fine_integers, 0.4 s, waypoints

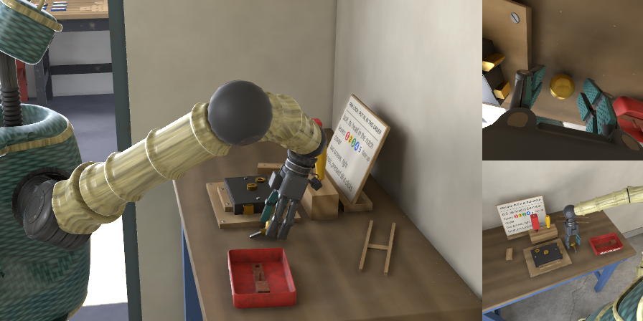R 575 -296 32, -32 14 -94, -39 -92 -1, 69. Base. Camera -382 -1690 852, 49 79 -36, 85 -53 0
57550,-29605,3170,-29614,5966,5283,6877,0,0,0

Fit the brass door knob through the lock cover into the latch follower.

57504,-29648,3196,-29616,5968,5286,3036,-3,3,0
